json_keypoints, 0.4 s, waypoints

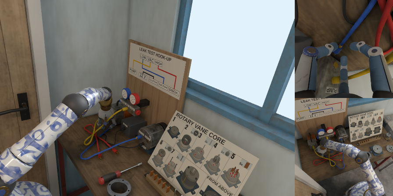R 678 209 838, 23 18 -96, -30 95 10, 33, tips 0 -24 147, 21 12 147, -21 12 146. Base. Camera -35 -638 1536, 72 56 -41, 65 -75 10
{"arm": {"points": [650.6, 187.5, 953.3, 685.8, 183.7, 835.6, 670.0, 233.5, 841.1], "thumb": [0.0, -24.3, 146.7], "index": [21.0, 12.0, 146.8], "middle": [-21.0, 12.3, 146.5]}, "base": [0.0, 0.0, 0.000]}

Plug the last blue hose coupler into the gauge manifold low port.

{"arm": {"points": [650.1, 186.0, 933.6, 684.9, 182.7, 815.8, 668.4, 232.5, 821.3], "thumb": [0.0, -25.0, 146.5], "index": [20.9, 11.9, 146.9], "middle": [-21.4, 12.2, 146.4]}, "base": [0.2, 0.0, 0.000]}
